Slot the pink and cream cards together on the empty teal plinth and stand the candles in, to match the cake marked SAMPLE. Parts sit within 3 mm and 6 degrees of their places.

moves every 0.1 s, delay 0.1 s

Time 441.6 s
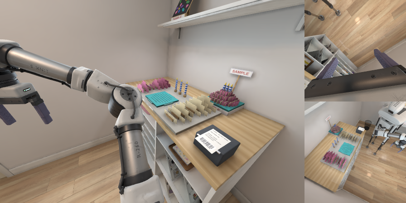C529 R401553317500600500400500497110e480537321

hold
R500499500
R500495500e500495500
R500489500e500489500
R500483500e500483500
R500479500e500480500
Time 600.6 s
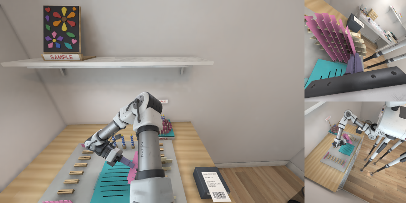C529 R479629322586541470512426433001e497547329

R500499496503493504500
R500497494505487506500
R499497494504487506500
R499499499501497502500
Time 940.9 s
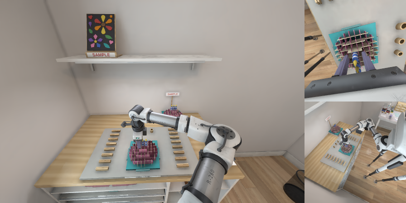C529 R484629355500600501498499600040e562569311

R500463500
R500458500
R500460500e496483499
R500469500e498489499
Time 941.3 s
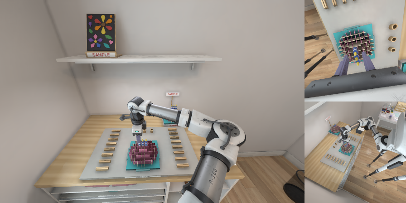C529 R484615355500600501498499600040e562563310

R500481500
R500492500
hold
hold
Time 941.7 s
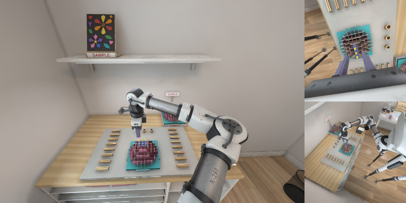C529 R484606355500600501498499600040e561559310

R500500500
hold
hold
hold
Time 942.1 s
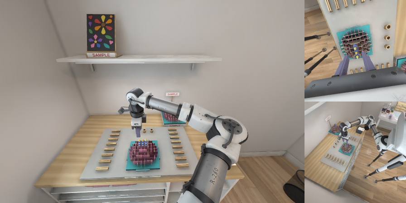C529 R484606355500600501498499600040e561559310

hold
hold
hold
hold
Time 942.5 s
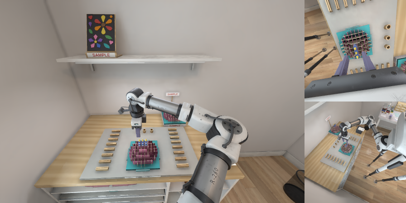C529 R484606355500600501498499600040e561559310

done
